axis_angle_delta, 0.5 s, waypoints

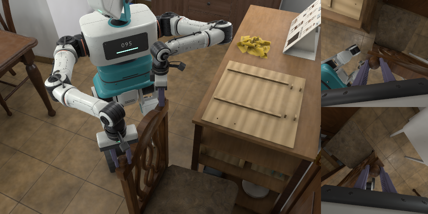R 611 -177 983, 1 0 -100, -8 -100 0, 35. L 373 71 983, 0 -1 -100, 94 -35 0, 36. Base. Camera 1206 -239 1880, -64 24 -73, 37 93 -3

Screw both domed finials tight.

right position: -0.1 -0.2 0.0; rotation: 0.01 0.00 -1.00 58.5; gripper: 2.4
left position: 0.2 0.4 0.1; rotation: 0.00 -0.01 -1.00 57.3; gripper: 2.4
base: 0.0 0.0 0.0
